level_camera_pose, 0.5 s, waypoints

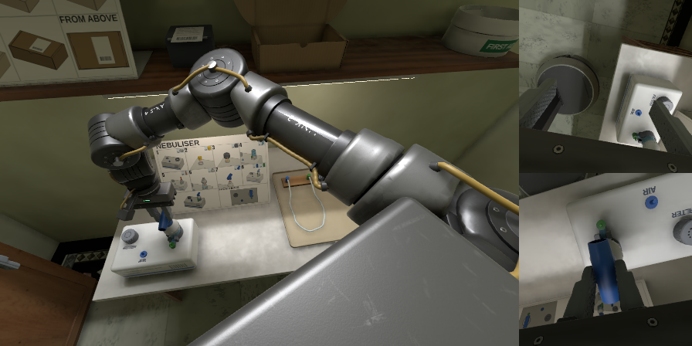R -281 538 282, 2 99 -11, -99 0 -11, 23. L -493 427 57, 0 100 0, -10 0 99, 110. Base. Head -31 50. Camera 749, 0 77 64, 100 0 0
R430634321502599489401500489023 L377607264500600500490500599110 B500500500 E500500

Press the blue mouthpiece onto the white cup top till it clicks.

R430634321502599489401501489042 L377607264500600500490500599071
